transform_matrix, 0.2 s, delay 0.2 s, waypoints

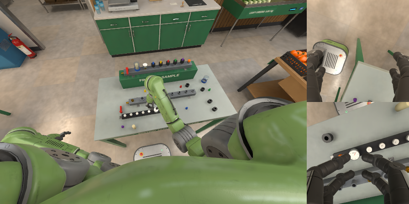R 410 -73 985, 0 -1 -100, 27 96 -1, 19, tips 18 -20 145, 18 15 144, -18 15 144, -18 -14 144. L 248 491 968, 0 0 -100, 94 33 0, 126, tips 18 74 147, 18 -74 147, -18 -74 147, -18 74 147. Base. Head -10 62. Camera 96 -10 1642, 46 -8 -88, -18 -98 0
right matrix: -0.962 0.273 0.001 0.410 0.273 0.962 -0.009 -0.073 -0.003 -0.008 -1.000 0.985; gripper: 0.019; thumb: 0.018 -0.020 0.145; index: 0.018 0.015 0.144; middle: -0.018 0.015 0.144; ring: -0.018 -0.014 0.144
left matrix: -0.334 0.942 0.001 0.248 0.942 0.334 0.000 0.491 -0.001 0.001 -1.000 0.968; gripper: 0.126; thumb: 0.018 0.074 0.147; index: 0.018 -0.074 0.147; middle: -0.018 -0.074 0.147; ring: -0.018 0.074 0.147
base: 0.000 0.000 0.000
head: -0.179 1.079

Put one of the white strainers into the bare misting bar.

right matrix: -0.961 0.276 0.002 0.436 0.276 0.961 0.001 0.019 -0.002 0.002 -1.000 0.964; gripper: 0.031; thumb: 0.018 -0.023 0.147; index: 0.018 0.024 0.147; middle: -0.018 0.024 0.147; ring: -0.018 -0.024 0.147
left matrix: -0.328 0.945 0.006 0.247 0.945 0.328 0.004 0.491 0.002 0.007 -1.000 0.968
base: -0.001 0.000 0.000
head: -0.181 1.078
